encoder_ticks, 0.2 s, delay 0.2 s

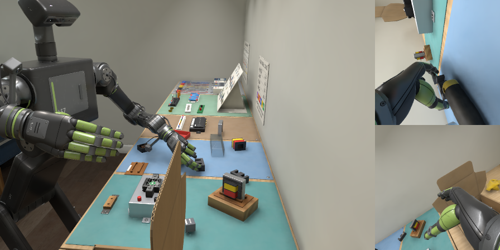R joints 14 54 22 122 -106 63 -112, 476 -307 335, 43 80 -41, 90 -42 11, 96, tips 15 -12 123, 21 106 124, 4 106 125, -13 107 122, -28 104 102. L joints 3 45 -27 124 7 -46 -28, 476 228 30, 72 38 -58, -46 89 0, 82, tips 15 2 125, 24 -95 125, 7 -95 125, -10 -40 66, -22 -39 59. Torso joints 443. Base. Camera 853 -764 551, -36 87 -33, 92 38 0
2208,2657,2299,3437,845,2769,770,96,15,-12,123,21,106,124,4,106,125,-13,107,122,-28,104,102,2079,2555,1745,3463,2126,1525,1724,82,15,2,125,24,-95,125,7,-95,125,-10,-40,66,-22,-39,59,443,0,0,2048

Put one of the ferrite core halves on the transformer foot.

2208,2657,2299,3437,845,2769,770,96,15,-12,123,21,106,124,4,106,125,-13,107,122,-28,104,102,2079,2551,1741,3436,2122,1550,1721,82,15,2,124,24,-95,125,7,-95,125,-10,-41,66,-21,-39,59,443,0,0,2048
